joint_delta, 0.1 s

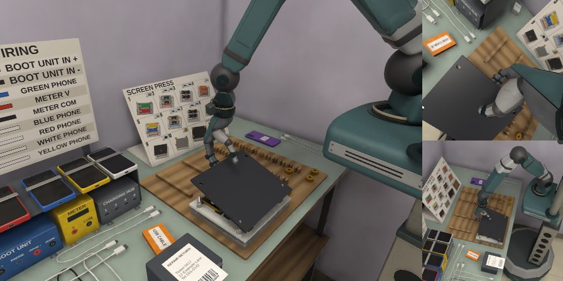R joints -39 35 118 26 32, 358 280 148, -58 -7 -81, 80 11 -59, 60, tips 15 11 124, 24 87 125, 6 86 125. Torso joints 742. Base. Camera -131 735 563, 69 -56 -46, -63 -78 1

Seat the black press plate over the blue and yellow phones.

R499507502492500491t500500500i499488500m500494499 B500500500
